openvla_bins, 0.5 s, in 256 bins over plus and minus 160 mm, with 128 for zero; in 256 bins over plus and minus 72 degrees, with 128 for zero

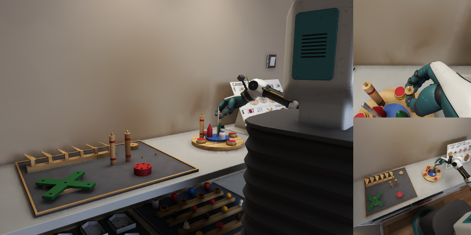R 210 -12 1370, -61 78 -11, -40 -19 90, 11, tips 12 35 123, 24 60 126, 6 62 126, -10 41 57, -22 41 52. Base. Camera 1205, 0 -98 -20

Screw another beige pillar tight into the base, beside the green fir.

128 128 127 128 148 133 0 129 127 128 128 128 128 128 128 127 128 129 127 128 129 127 128 128 128
